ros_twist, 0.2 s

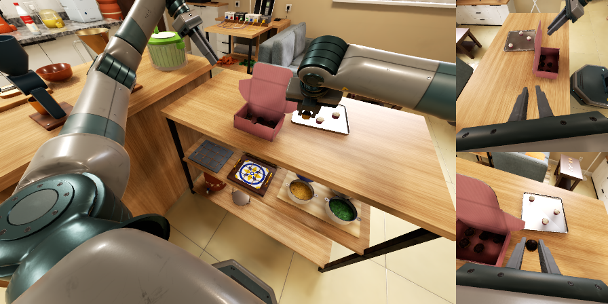R 669 76 122, 62 -1 -79, 9 -99 9, 32. L 678 470 214, 20 -58 -79, -94 -33 0, 20. Base. Camera 122 45 443, 57 37 -74, 54 -84 0

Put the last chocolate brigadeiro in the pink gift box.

right_twist: {linear: {x: -0.057, y: 0.218, z: -0.006}, angular: {x: -0.01, y: 0.13, z: -0.15}}
right_gripper: {position: 0.031}
left_twist: {linear: {x: 0.001, y: 0.002, z: -0.002}, angular: {x: 0.00, y: 0.00, z: 0.00}}
left_gripper: {position: 0.020}
cmd_vel: {linear: {x: 0.000, y: 0.000}, angular: {z: 0.00}}
